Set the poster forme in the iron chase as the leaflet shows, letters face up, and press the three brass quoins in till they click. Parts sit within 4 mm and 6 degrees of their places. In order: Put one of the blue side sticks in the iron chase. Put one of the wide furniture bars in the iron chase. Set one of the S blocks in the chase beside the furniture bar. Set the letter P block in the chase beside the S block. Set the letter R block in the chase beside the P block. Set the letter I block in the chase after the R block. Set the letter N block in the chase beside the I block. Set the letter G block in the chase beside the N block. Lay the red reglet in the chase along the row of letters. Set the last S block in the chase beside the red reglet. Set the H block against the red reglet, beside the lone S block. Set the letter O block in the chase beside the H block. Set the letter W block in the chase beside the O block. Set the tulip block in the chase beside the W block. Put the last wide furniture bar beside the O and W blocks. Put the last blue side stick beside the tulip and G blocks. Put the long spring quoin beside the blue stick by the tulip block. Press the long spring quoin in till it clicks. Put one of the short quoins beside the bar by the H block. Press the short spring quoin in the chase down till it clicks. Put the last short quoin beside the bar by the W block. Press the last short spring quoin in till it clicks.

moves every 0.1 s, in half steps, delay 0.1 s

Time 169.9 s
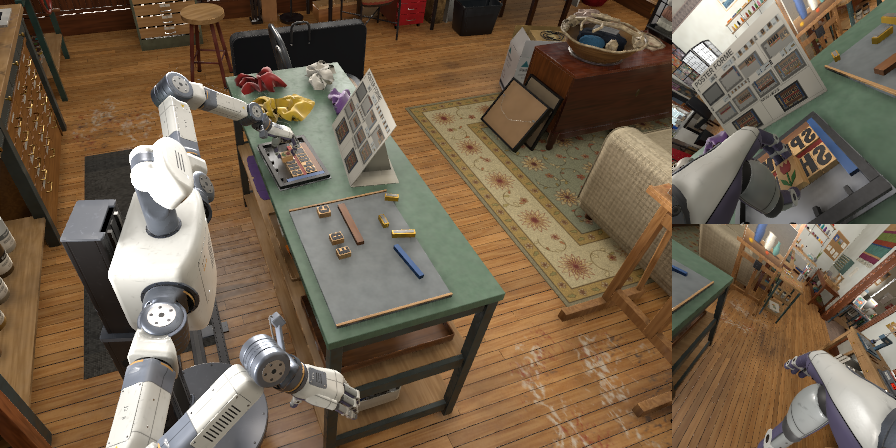C544 R507745373500600500600500508096t515488623i521606624m504606625r487607622l472604602e426729321 L464791651510600502408510463037t515480624i524428625m507428625r490457556l478458551e387703594

L465508615503494498500
L470518596502494496500
L482526564
L492532530
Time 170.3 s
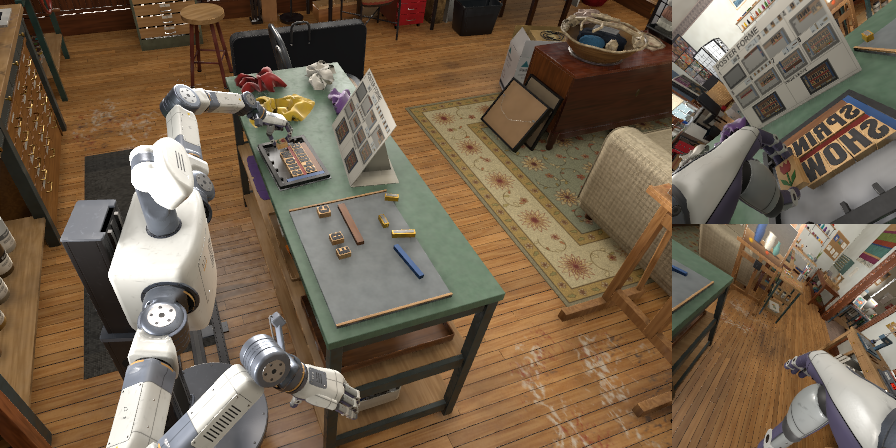C544 R508745373500600500600500508096t515488623i521606624m504606625r487607622l472604602e426729321 L458794670512599504409512460037t515480624i524428625m507428625r490457556l478458551e391715598

L498526508
hold
hold
hold
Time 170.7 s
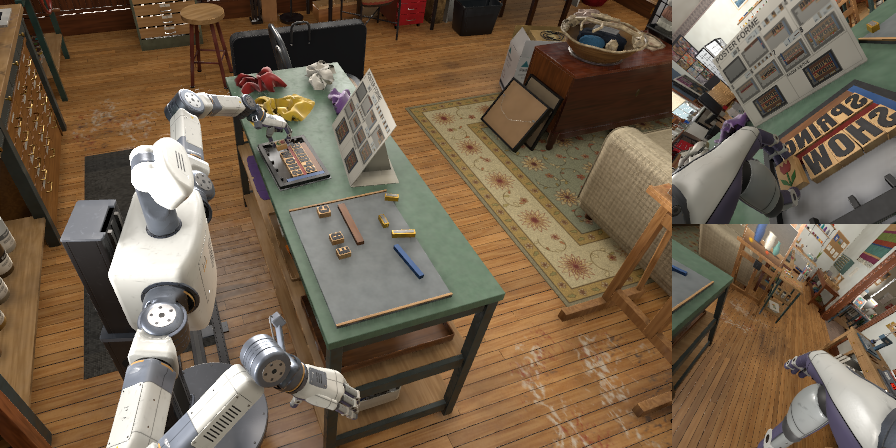C544 R508745373500600500600500508096t515488623i521606624m504606625r487607622l472604602e426729321 L458797671512599504409513460037t515480624i524428625m507428625r490457556l478458551e392717599

hold
L498506501503500501500
L498514501505500501500
L498526501504500500500
L500534500
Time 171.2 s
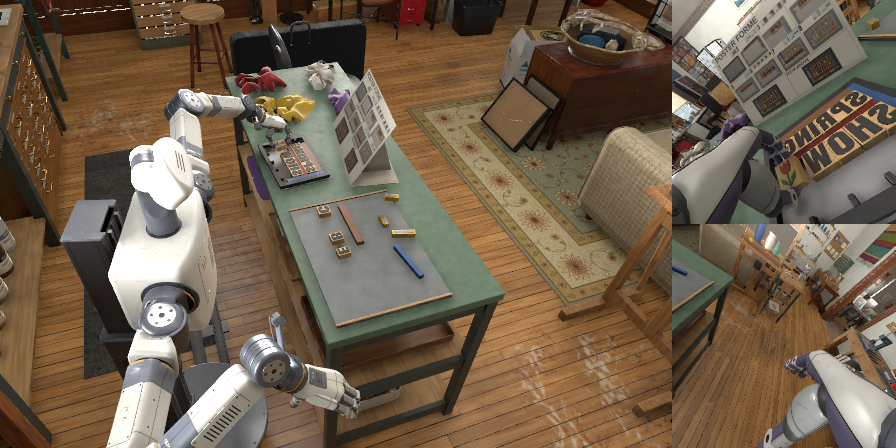C544 R508745373500600500600500508096t515488623i521606624m504606625r487607622l472604602e426729321 L457799672511599507409513460037t515480624i524428625m507428625r490457556l478458551e392718599

L503530498
L508518498t501487497i500506499m499506498
L505508497t500495500i500502500m500502500
L501502497501500497500t500501500i500499500m500499500
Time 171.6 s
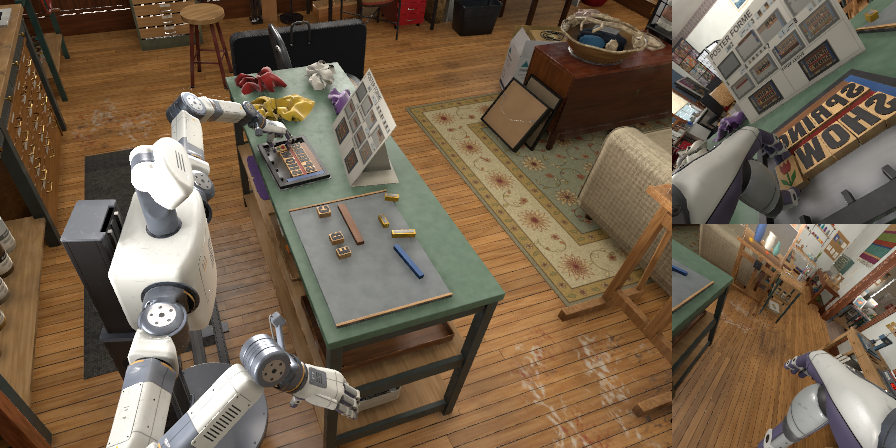C544 R508745373500600500600500508096t515488623i521606624m504606625r487607622l472604602e426729321 L458804671512599507409514460038t515480624i524428625m506428625r490457556l478458551e393720600

L496498498506502487500t500503500i500497500m500497500
L495496499510502478500t500504500i500496500m500496500
L501498502510500481500
L509500504t500501500m500498500r500501502l500501501
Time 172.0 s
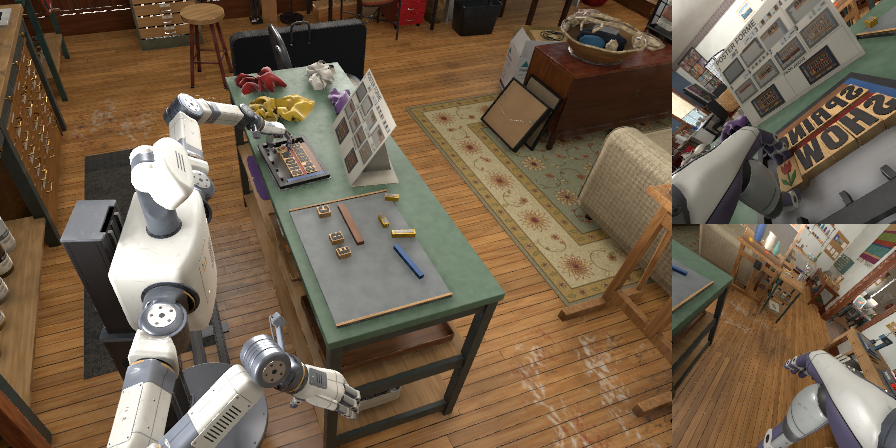C544 R508745373500600500600500508096t515488623i521606624m504606625r487607622l472604602e426729321 L458804671522597511411524462045t515484624i524424625m506424626r490457556l478458551e388723599

L511500503r500503503l500500503
Lr500502506l501502505
hold
L500500500
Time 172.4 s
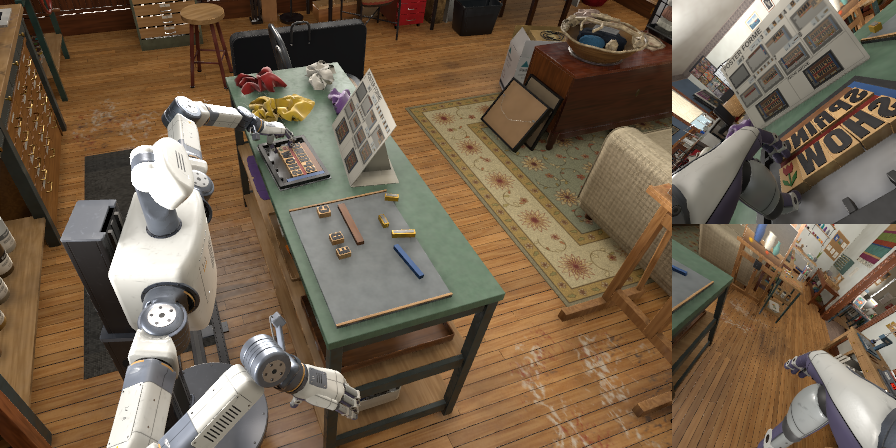C544 R508745373500600500600500508096t515488623i521606624m504606625r487607622l472604602e426729321 L460804672523596513411526462047t515485624i524423625m506423626r490460561l478460555e389724599

Lr500500502l500500502
L503490501497500506500r500500502l500500502
L504474502489500518500r500500502e524474505
L510456494484500528500t500498500m500501500r500500502l500500502e530462503
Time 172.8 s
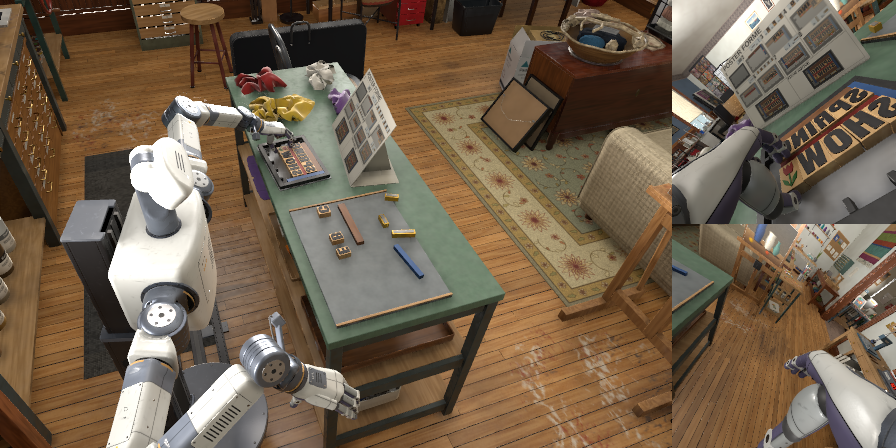C544 R507745373500600500600500508096t515488623i521606624m504606625r487607622l472604602e426729321 L460802672521597511411523462047t515485624i524423625m506423626r490459564l478460558e391721599

L521440481481500534500r500500502e534450499
L539444452487500529500t500498500i500502500m500502500
L563466417493502516500t501492499i499505499m500504499r500500499l501500499
L582486390t500499500i500502500m500502500r500500501l501501500
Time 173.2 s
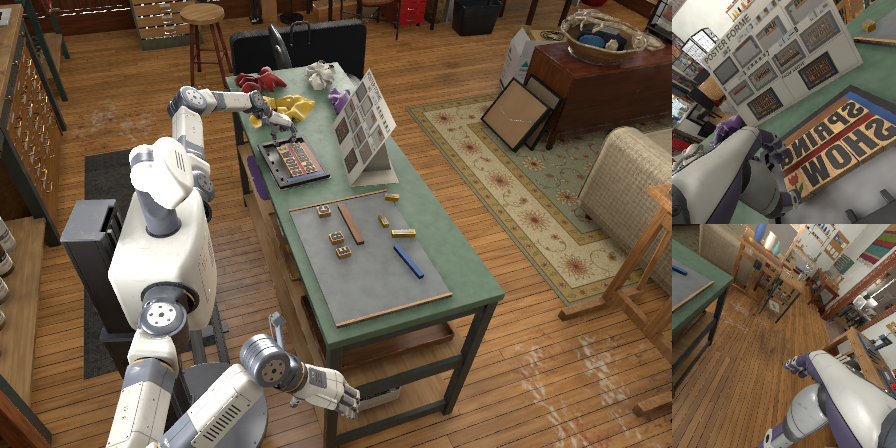C544 R508745373500600500600500508096t515488623i521606624m504606625r487607622l472604602e426729321 L465792665501600501408501460043t515482624i524424625m506424626r490459566l478460559e396710598

L585494384t500495499i500502500m500503499r500501500
L584498382500502500500t500499500i500502500m500502500r500500501
L586500381t500495499m500503499r500500499
L586500381499504498500t500500501m500501500r500500501
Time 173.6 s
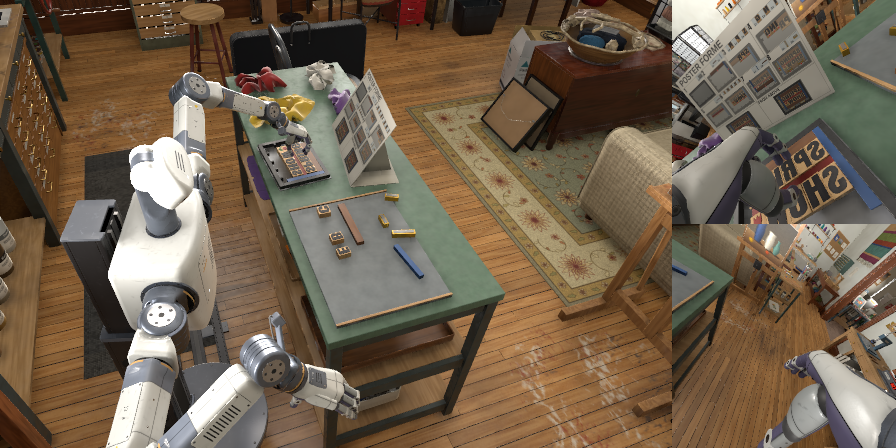C544 R507745373500600500600500508096t515488623i521606624m504606625r487607622l472604602e426729321 L482791642500600501408500462035t515478624i524428625m506428625r490460566l479461560e405696594

L586500381t500496500i500502500m500502500r500500499
L586500381497504499500t500501500i500499500m500499500r500500501
L586502381t500502500i500500501m500499500
L585502384500502500500i500499500
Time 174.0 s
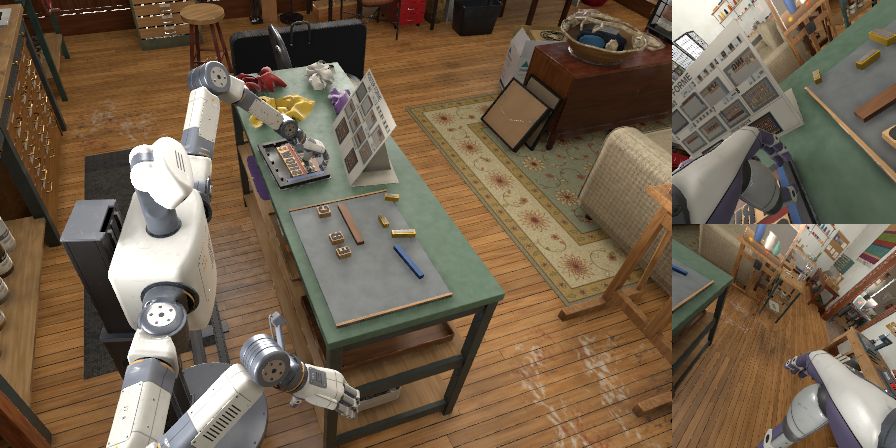C544 R507745373500600500600500508096t515488623i521606624m504606625r487607622l472604602e426729321 L499791617500600500407500464032t515476624i524429625m506429625r490460566l479461560e427683586

L584502382500502500500e611464436
L579504389500504500500e590480443
L572510398e579494452
L553522420e563506468
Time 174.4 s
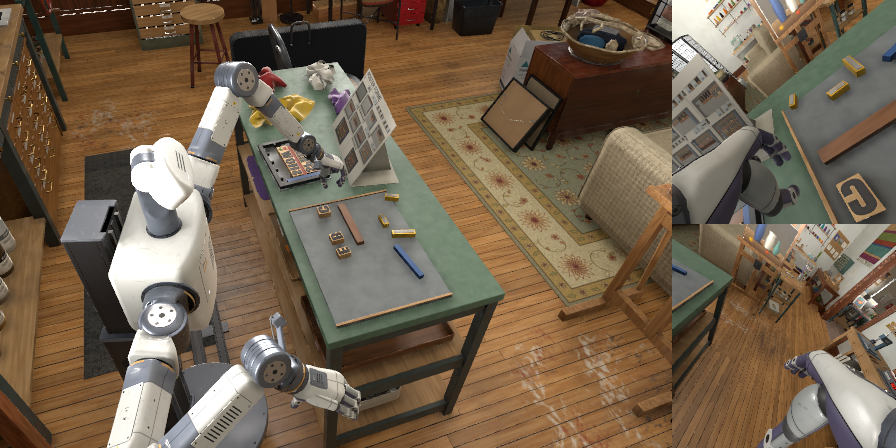C544 R507745373500600500600500508096t515488623i521606624m504606625r487607622l472604602e426729321 L515792595500600500406500466035t515478624i524428625m506428625r490460566l479461560e447678573

L527528466e528520500
L508528491e511522515
hold
hold
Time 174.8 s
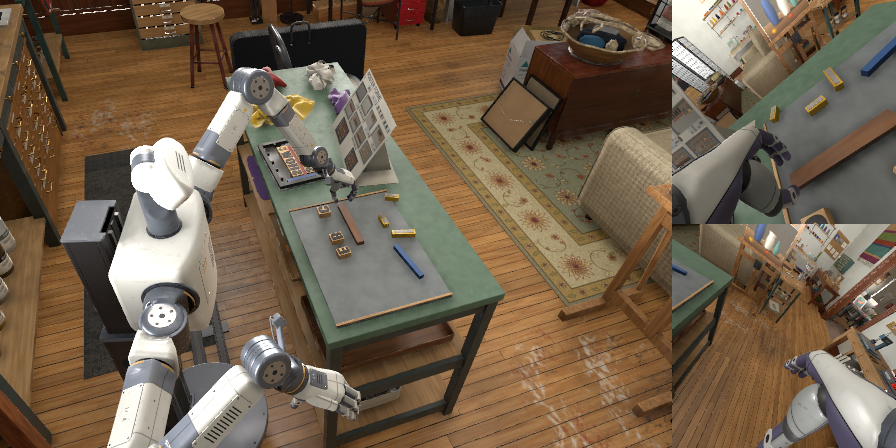C544 R508745373500600500600500508096t515488623i521606624m504606625r487607622l472604602e426729321 L520797588500600500406500466035t515478624i524428625m506428625r490460566l479461560e452681574

hold
hold
L498518501
L498534504t500496500i500504500m500504500
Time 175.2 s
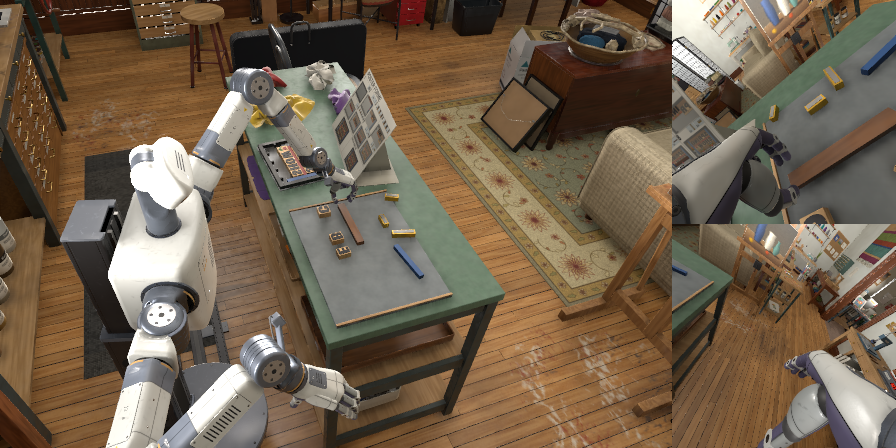C544 R508745373500600500600500508096t515488623i521606624m504606625r487607622l472604602e426729321 L520797588500600500406500466035t515478624i524428625m506428625r490460566l479461560e452682575

L500542504
L501536502t500496500i500504500m500504500
L500522500t500497500i500504500m500504500
Lt500497500i500504500m500504500
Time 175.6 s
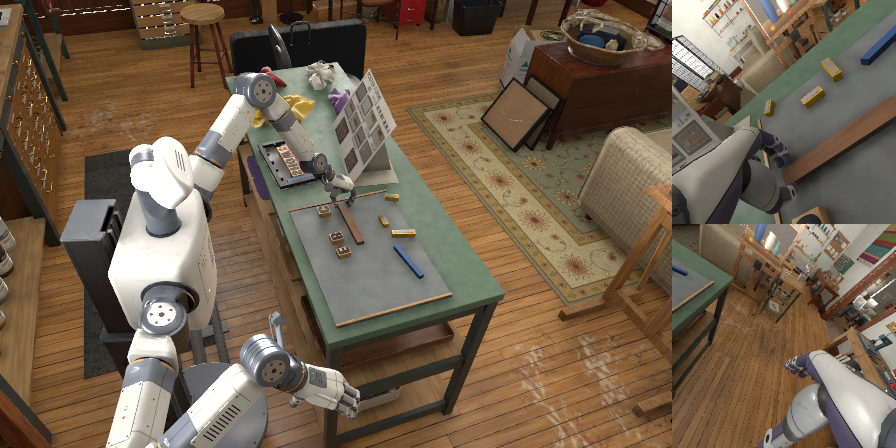C544 R508745373500600500600500508096t515488623i521606624m504606625r487607622l472604602e426729321 L520805588500600500406500466027t515474624i524433625m506433625r490460566l479461560e453687578

Lt500497500i500504500m500504500
Lt500501500i500499500m500499500
Lt501489498i499504499m500504499r500500498l500499499
Lt502478493i499510497m500509496r500500497l500500498
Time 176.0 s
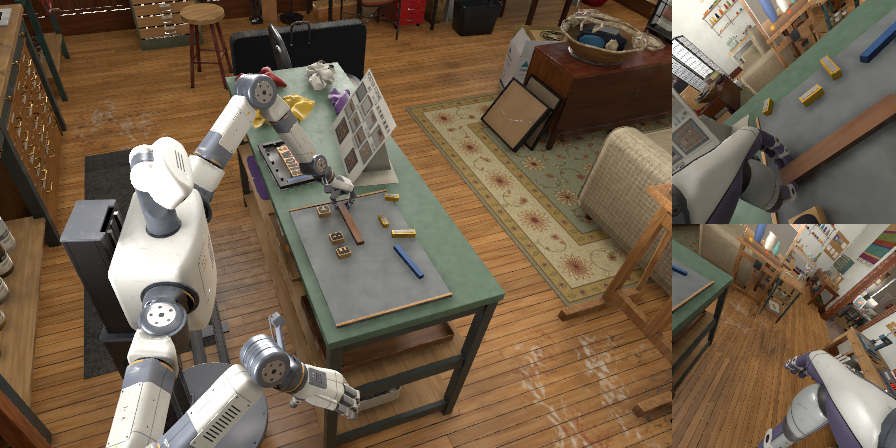C544 R508745373500600500600500508096t515488623i521606624m504606625r487607622l472604602e426729321 L520805588500600500406500466023t515473624i523435625m506435625r490460566l479461559e453688578

Lt503471489i498514495m499514494r500500497l501500497
Li498514495r500500497l501500497
Lt502472489i498516495m499515494r500500497
Lr500500497l500500498
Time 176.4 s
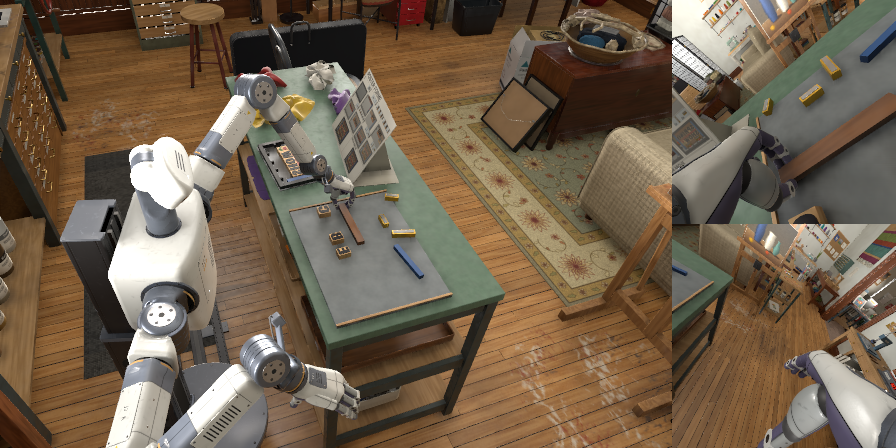C544 R508745373500600500600500508096t515488623i521606624m504606625r487607622l472604602e426729321 L520805588500600500406500466020t515470624i523436625m506435625r490460562l479461556e453688578

Lr500500497l500500498
L500484500
L500458500i498515495r500499497l500499498
L490430510
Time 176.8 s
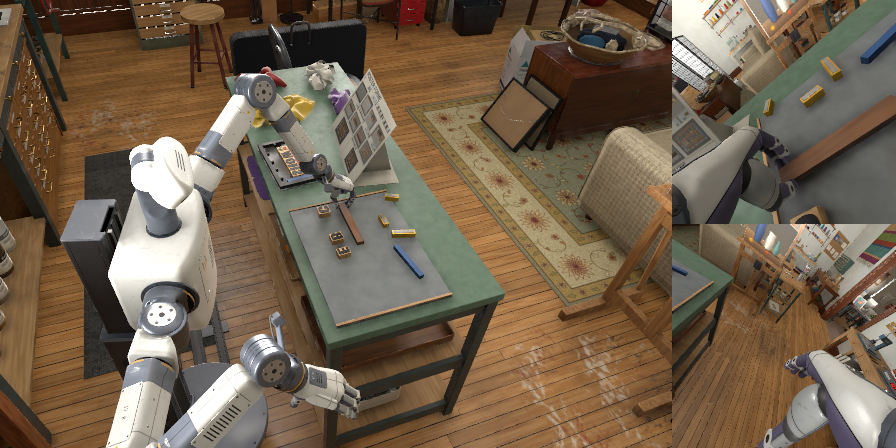C544 R508745373500600500600500508096t515488623i521606624m504606625r487607622l472604602e426729321 L520802589500600500406500466020t515470624i524436625m506436625r491460559l479460553e452685577

L470412531
L444420563503500501500t503472489r499499499l500499499
L422450589503498501500
L407480607504496502500
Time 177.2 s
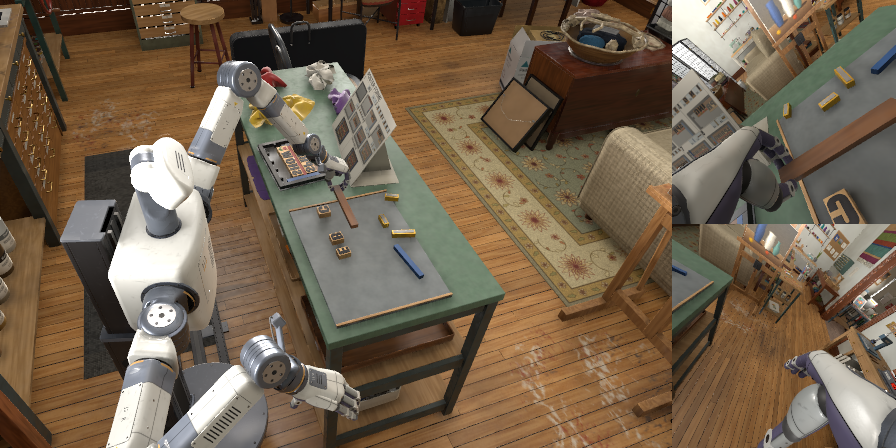C544 R508745373500600500600500508096t515488623i521606624m504606625r487607622l472604602e426729321 L510787599500600502406501466020t515470624i524436625m506436625r490459557l479459552e438675576

L405496611r500499499l500499499
L406500613504498502500
L405500611504498502500
L404500609504496502500
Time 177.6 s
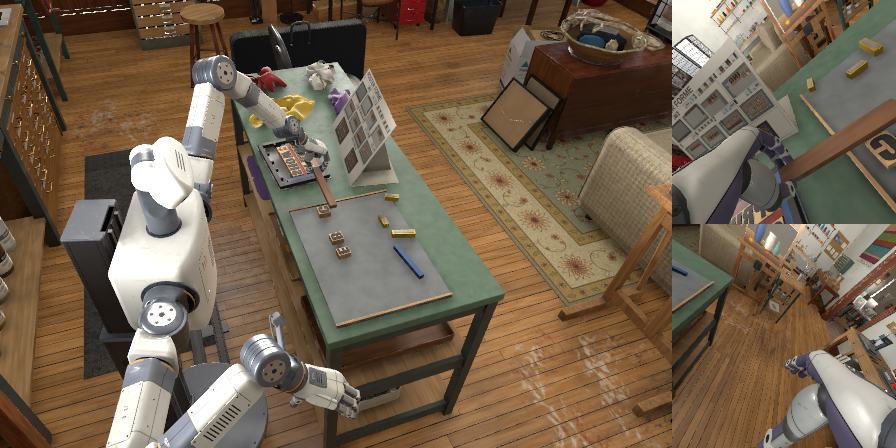C544 R508745373500600500600500508096t515488623i521606624m504606625r487607622l472604602e426729321 L491786622499600504407500464020t515470624i524436625m506436625r490458556l478458551e420679584

L404500609504496502500e421534527
L405500611504496502500
L405500611504496502500
L405500611
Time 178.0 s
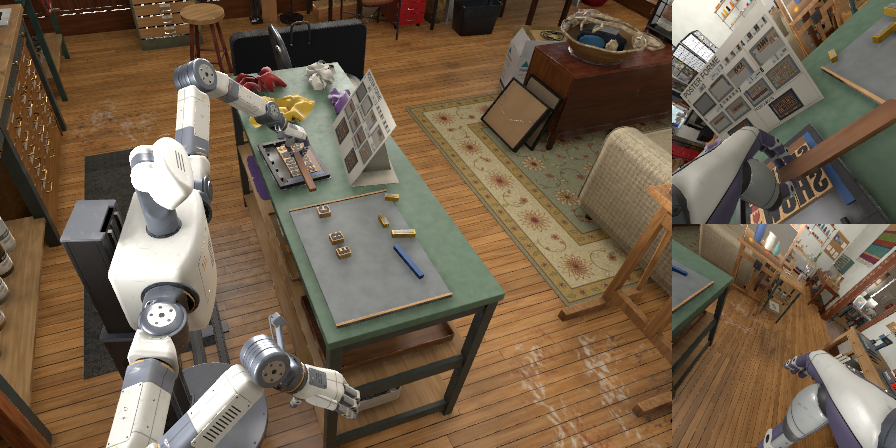C544 R507745373500600500600500508096t515488623i521606624m504606625r487607622l472604602e426729321 L472786645497600506408500461020t515470624i524436625m506436625r490458556l478458551e405687589

L406500608505498501500
L411508602505498501500
L425522585504496502500
L451534559
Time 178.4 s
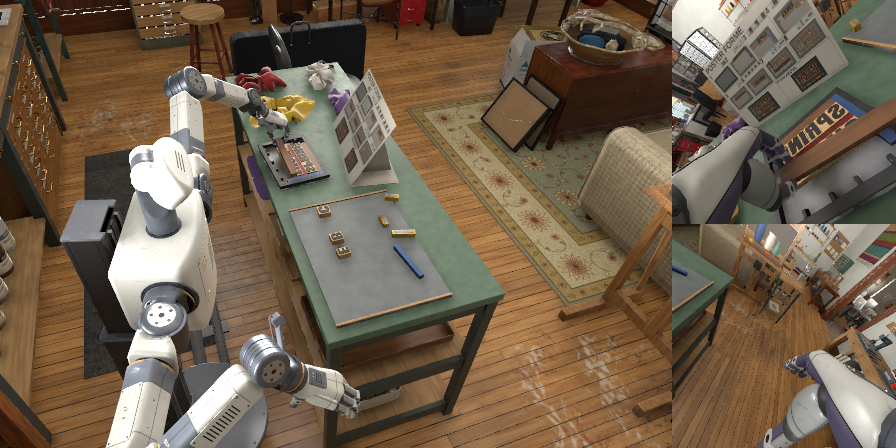C544 R507745373500600500600500508096t515488623i521606624m504606625r487607622l472604602e426729321 L454788665497600509408500460020t515470624i524436625m506436625r490458556l478458551e398697594

L476538530
L493530508
L499516498
hold
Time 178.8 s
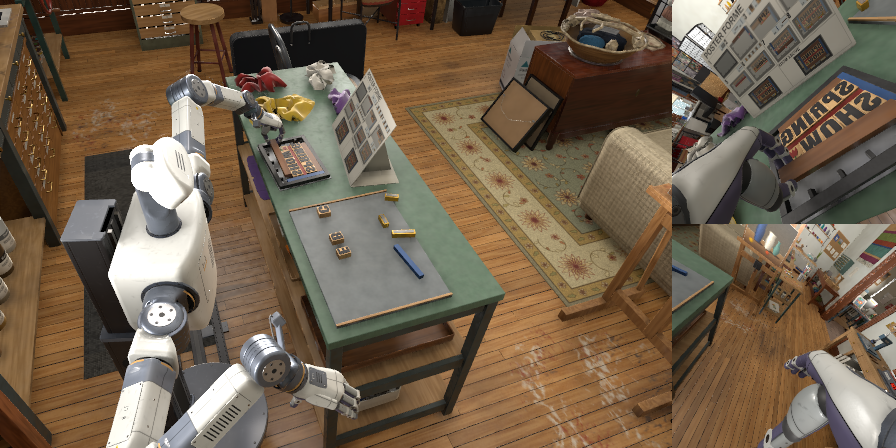C544 R508745373500600500600500508096t515488623i521606624m504606625r487607622l472604602e426729321 L451794669496600509409500459020t515470624i524436625m506436625r490458556l478458551e398703596

hold
hold
L498504501496498498500
L497510502494498494500
L498524501495498496500
